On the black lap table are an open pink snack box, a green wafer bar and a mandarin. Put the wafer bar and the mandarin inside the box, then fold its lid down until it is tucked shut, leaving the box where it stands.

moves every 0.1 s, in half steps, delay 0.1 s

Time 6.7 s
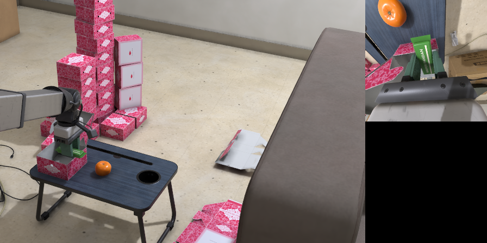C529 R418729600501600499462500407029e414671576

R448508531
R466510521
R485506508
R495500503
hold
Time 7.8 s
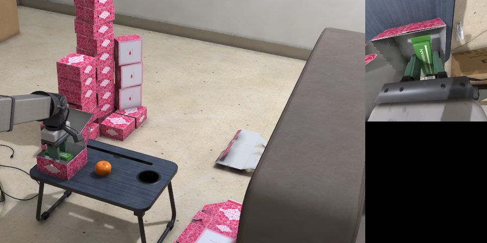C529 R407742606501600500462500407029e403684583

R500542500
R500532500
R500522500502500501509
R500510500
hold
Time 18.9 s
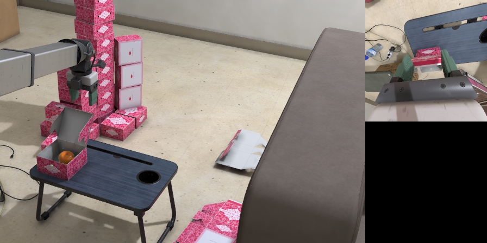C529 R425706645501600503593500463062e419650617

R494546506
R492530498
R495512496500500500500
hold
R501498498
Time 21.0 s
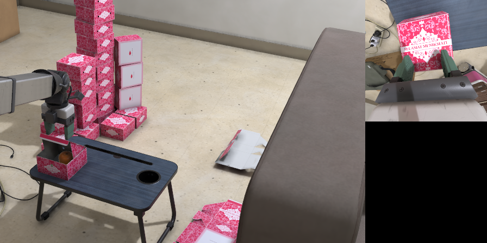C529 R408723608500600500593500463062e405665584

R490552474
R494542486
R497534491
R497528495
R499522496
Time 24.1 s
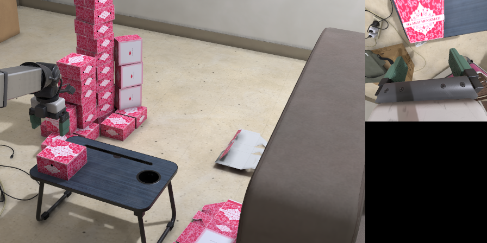C529 R405709599500600500593500463094e401652575

done
